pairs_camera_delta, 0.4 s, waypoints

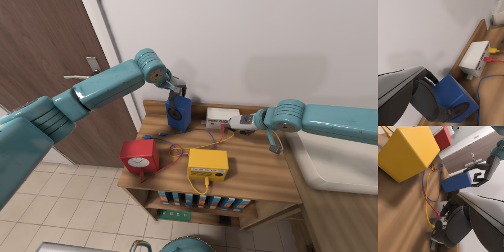R 196 22 588, 19 32 93, -92 -28 28, 5, tips 18 33 107, 18 62 108, 6 44 74. L -44 -97 600, 0 66 75, -46 66 -59, 42, tips 14 -8 124, 13 -86 122, 6 -45 62. Base. Head 6 49. Camera 542, 0 -66 -75

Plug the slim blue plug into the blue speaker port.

R: position x=+0 y=+0 z=+0 grip=+1 thumb thumb_x=+0 thumb_y=+0 thumb_z=+0 index index_x=+0 index_y=+0 index_z=+0 middle middle_x=+0 middle_y=+0 middle_z=+0 | L: position x=+14 y=-9 z=+0 rotation rx=+0.1 ry=-6.0 rz=-6.9 grip=-15 thumb thumb_x=+2 thumb_y=-40 thumb_z=-10 index index_x=+6 index_y=+38 index_z=-11 middle middle_x=+0 middle_y=+1 middle_z=+1 | base forward=+0 left=+0 turn_left=+0.0 | head pan=-0.1 tilt=+0.0
